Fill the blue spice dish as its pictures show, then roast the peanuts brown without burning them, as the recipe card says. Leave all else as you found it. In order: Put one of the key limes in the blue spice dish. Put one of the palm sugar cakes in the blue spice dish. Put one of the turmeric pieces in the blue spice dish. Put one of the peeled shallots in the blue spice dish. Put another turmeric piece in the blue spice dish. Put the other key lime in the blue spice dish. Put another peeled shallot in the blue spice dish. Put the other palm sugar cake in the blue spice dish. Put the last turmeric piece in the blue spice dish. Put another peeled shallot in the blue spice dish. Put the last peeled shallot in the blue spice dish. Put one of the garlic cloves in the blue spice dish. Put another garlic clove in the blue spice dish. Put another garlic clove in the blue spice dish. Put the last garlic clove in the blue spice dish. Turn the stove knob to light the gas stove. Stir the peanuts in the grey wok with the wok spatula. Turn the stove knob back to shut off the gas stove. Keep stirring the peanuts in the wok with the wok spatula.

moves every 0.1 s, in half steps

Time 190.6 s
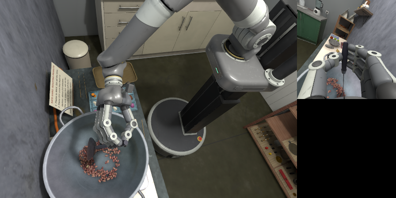C558 R503626288517519403413457476009t500478675i530511678m500511678r470510677e552536370

R473506512523498512500
R494518506514500505500
R522526496501502492500
R535524491493504484500
R536510493491506483500
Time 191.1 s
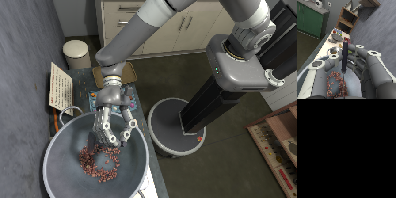C558 R504632288517526405412461473009t500478675i530511678m500511678r470510678e553536367

R538498495491504483500
R538490495493502482500
R534482496491502483500
R530472496487502485500
R524466500483502487500e497496514
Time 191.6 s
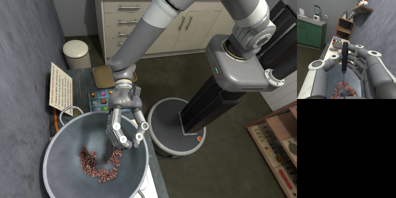C558 R514628287517514403406473479009t500478675i530511678m500511678r470510678e552534371

R518464501479500489500
R518472499475500490500
R518480501473500490500
R520484503473498490500
R520484501473498490500
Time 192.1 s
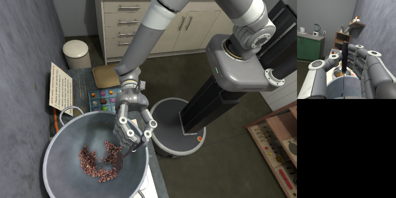C558 R519620287517491402403479485009t500478675i530511678m500511678r470510678e547539377

R518488499473498490500
R518496499475498490500
R512500499483498493500
hold
R502498500498500500500
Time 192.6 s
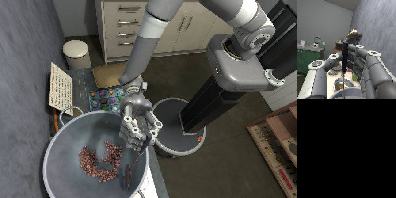C558 R523618286517473405402484487009t500478675i530511678m500511678r470510678e542548382

R502498500498500500500
R500500500
hold
hold
hold
